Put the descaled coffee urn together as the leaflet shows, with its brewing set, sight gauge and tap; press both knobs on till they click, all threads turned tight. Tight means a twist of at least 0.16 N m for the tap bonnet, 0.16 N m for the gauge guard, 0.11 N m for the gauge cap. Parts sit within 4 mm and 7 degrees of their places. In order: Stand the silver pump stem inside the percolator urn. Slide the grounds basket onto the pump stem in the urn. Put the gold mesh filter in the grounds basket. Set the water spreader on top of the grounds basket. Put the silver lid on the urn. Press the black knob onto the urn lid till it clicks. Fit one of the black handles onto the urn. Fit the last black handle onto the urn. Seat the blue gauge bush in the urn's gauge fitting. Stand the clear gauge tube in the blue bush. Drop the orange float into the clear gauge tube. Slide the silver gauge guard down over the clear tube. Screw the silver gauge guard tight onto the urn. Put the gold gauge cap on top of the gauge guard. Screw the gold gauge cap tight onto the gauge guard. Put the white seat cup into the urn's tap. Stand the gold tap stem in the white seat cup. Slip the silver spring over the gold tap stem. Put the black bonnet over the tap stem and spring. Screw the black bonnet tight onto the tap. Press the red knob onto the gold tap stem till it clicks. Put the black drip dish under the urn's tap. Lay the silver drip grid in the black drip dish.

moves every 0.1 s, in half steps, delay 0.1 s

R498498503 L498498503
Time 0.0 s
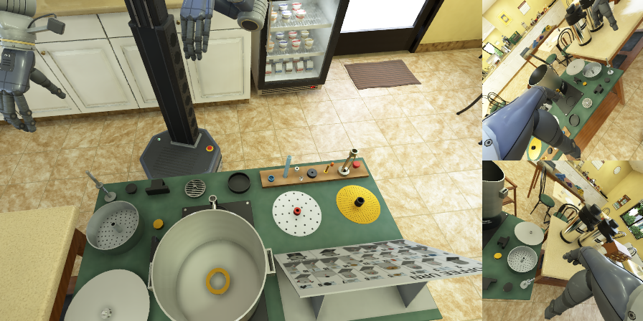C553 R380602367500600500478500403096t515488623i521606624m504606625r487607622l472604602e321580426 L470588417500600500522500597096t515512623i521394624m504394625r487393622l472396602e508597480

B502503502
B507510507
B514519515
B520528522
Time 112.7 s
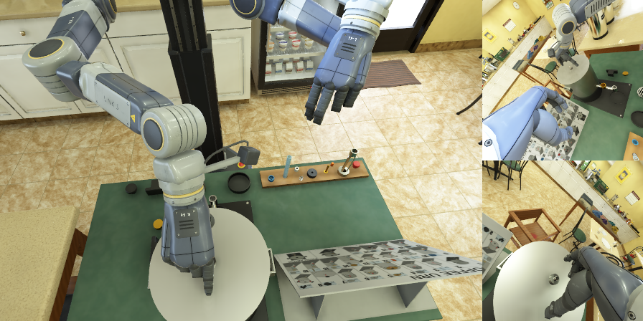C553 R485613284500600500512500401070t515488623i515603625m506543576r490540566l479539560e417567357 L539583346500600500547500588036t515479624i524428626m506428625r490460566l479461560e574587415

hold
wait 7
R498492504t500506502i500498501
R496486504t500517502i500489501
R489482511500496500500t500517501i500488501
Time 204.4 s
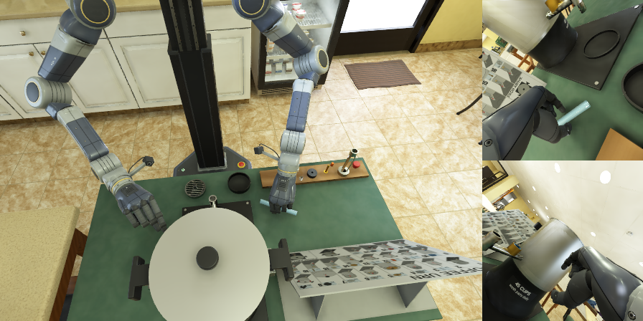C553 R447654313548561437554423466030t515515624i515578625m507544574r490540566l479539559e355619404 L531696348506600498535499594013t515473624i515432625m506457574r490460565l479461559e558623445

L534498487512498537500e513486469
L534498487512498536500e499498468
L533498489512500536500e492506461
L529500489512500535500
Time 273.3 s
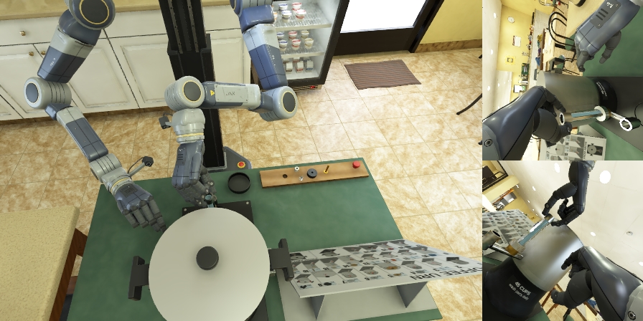C553 R447654313548561437554423466030t515515624i515578625m507544574r490540566l479539559e355619404 L480631323550582473548500588010t516471625i515435626m507457574r490459565l478461559e526623395

Lt500491497i501512496m500500497r500500497l501500497
Lt500489497i501513496
L502498502500508500500i502513496m500500497r500500497l501499497
L505500507500548500500m500500497r500500497l501500498
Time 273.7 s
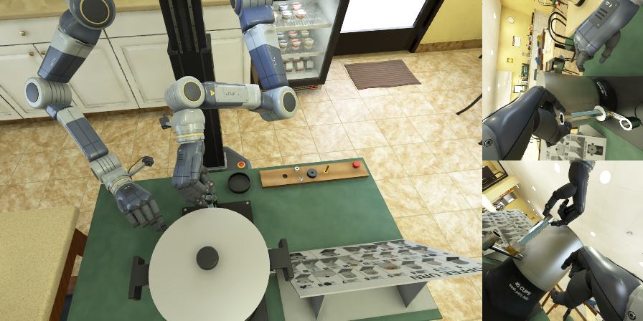C553 R447654313548561437554423466030t515515624i515578625m507544574r490540566l479539559e355619404 L480631323550582473548500588009t515470624i515436625m507457571r490459563l479461557e527623395

L509500511500590500500i502512497m500500497l500500498e574512558
L511498511500602502500t501488497m500500497r500500497l500500498
L513500509500598502500
L512500505500594500500t500490497i502513496m500500497r500499497l500499498
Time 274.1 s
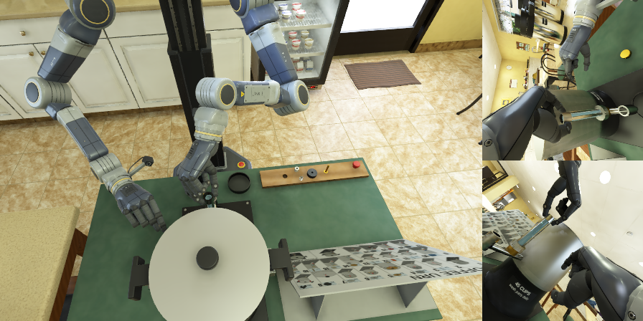C553 R447654313548561437554423466030t515515624i515578625m507544574r490540566l479539559e355619404 L480631323530582451586499551009t516470624i515436625m507457568r490460560l479460554e539625404

L512500503502592500500
L512500501502594502500m500500497l500499498
L512500499502600502500m500499498r499499499
L512500497502606502500
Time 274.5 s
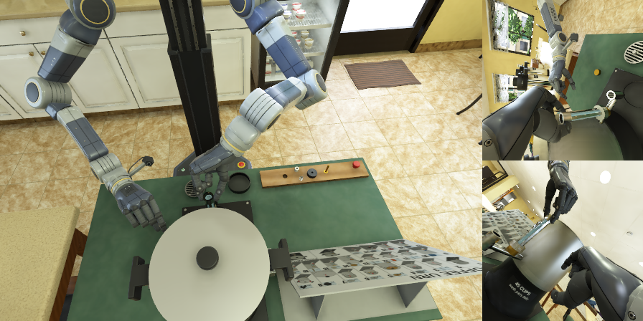C553 R447654313548561437554423466030t515515624i515578625m507544574r490540566l479539559e355619404 L481631323486582445597499474009t516470624i515435625m507456564r490459557l478459552e549614400

L511500495500604502500
L509500495500598500500r500499499l500499499
L506498497500576500500t500495499i501507498
L502496500502538500500t500499500i500501500r500501500l500501500
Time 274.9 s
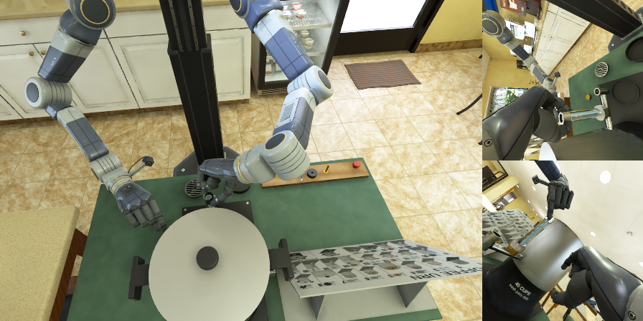C553 R447654313548561437554423466030t515515624i515578625m507544574r490540566l479539559e355619404 L482631323452582469554500416009t515470624i515435625m507456563r490458556l478458551e541600383

Lt500501500i500499500r500501501l500501501
Lt500502500i500497500
Lt500503500i500497500
hold
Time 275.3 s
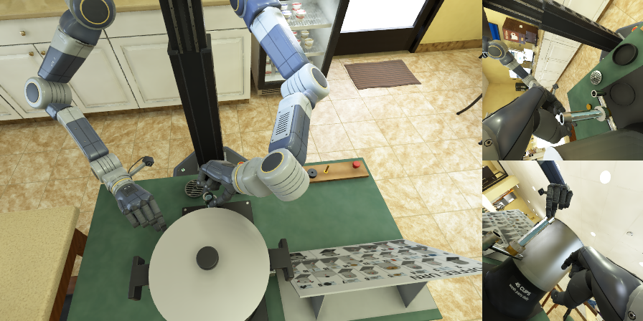C553 R447654313548561437554423466030t515515624i515578625m507544574r490540566l479539559e355619404 L482631323449582474545500411013t515472624i515433625m507456563r490459557l478459552e540598381

Lt500502500
Li500499500m500501505r500501502l501500501
L500500502498484500500t500502500m500500506r500501506l501503503
L497500506498448500500m499500506l501502505e541542551
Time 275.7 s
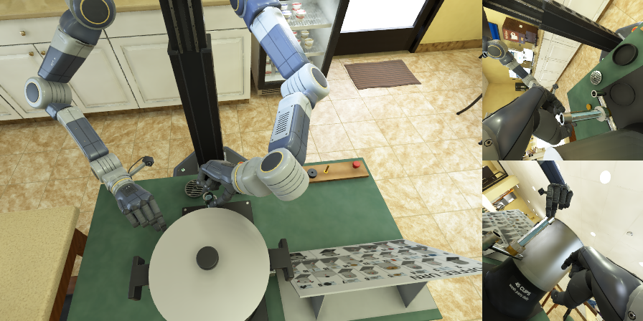C553 R447654313548561437554423466030t515515624i515578625m507544574r490540566l479539559e355619404 L482631323449582474545500411016t515474624i515431626m507456564r490459557l478459552e539598381

L497500512500418500500m499500506l500500504
L495498513500402500500r500500502l501500503
L491498509500394500500r500500502
L489496507500396502500m500500502r500500502l500500502
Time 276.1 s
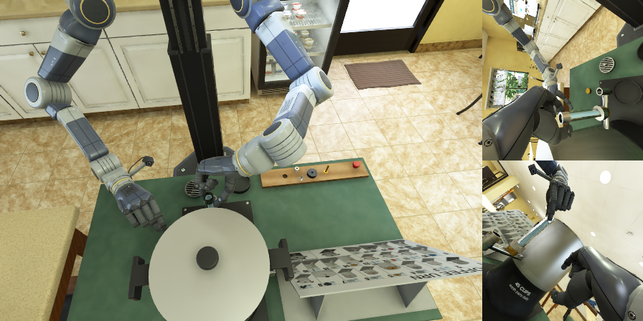C553 R447653313548561437554423466030t515515624i515578625m507544574r490540566l479539559e355619404 L482632323476583449590499456017t515475624i515430626m506457573r490460563l479461557e549614400

L488498503498404502500r500500502l500500502
L488498501498408500500
L488498501498408500500
L490498499498406500500
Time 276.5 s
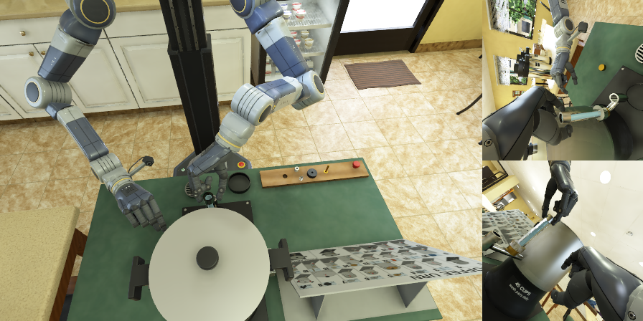C553 R447654313548561437554423466030t515515624i515578625m507544574r490540566l479539559e355619404 L481631323511582445598499519017t515476624i515430626m506457574r490460566l479461559e546621406

L490500495500400500500
L491498493500394500500t500499501i500504500e417488429
L494498495498424498500t500496501i500506500
L498496500496468498500t500496500i500506500
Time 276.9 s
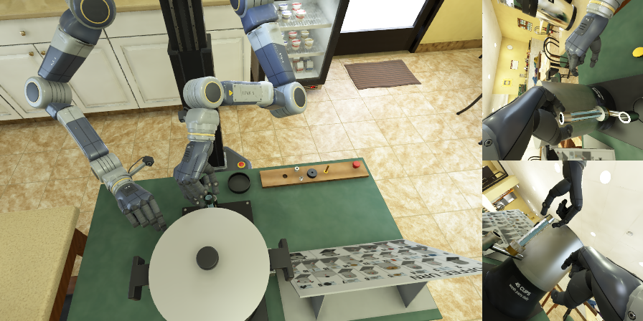C553 R447654313548561437554423466030t515515624i515578625m507544574r490540566l479539559e355619404 L480631323547583470554500584016t515475624i515432626m506457574r490460566l479461560e529622394

L502498502498492498500t499494500i500506500
Lt500497499i500503499
Lt500493498i501508497m500500499r500500499l500500499
L502500502t501489497i502513496m500500497r500500497l501500497
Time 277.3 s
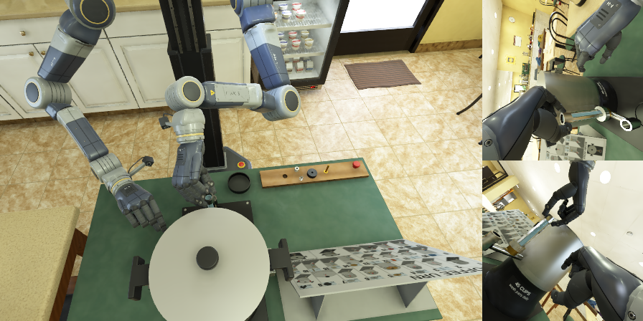C553 R447654313548561437554423466030t515515624i515578625m507544574r490540566l479539559e355619404 L480631323550582473547500588011t515472625i515435626m506457574r490460566l479461560e528622394

Lt501488497i502514496
L502498504500504500500t501488497m500500497r500500497l501499497
L505500507502540500500m500500497r500500497l501500497
L509500511502584500500m500500497l500500498
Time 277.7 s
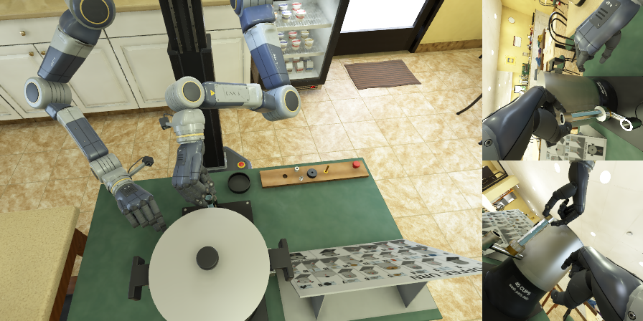C553 R447654313548561437554423466030t515515624i515578625m507544574r490540566l479539559e355619404 L480631323549582470552500586009t515471624i515437625m506456571r490460562l479461556e531622396

L511500511500602500500m500500497r500500497l500500498e582504561
L511500509500598500500e578484542
L511502507500594500500m500500497r500499497l500499498e566470523
L512502505502594502500e550464503
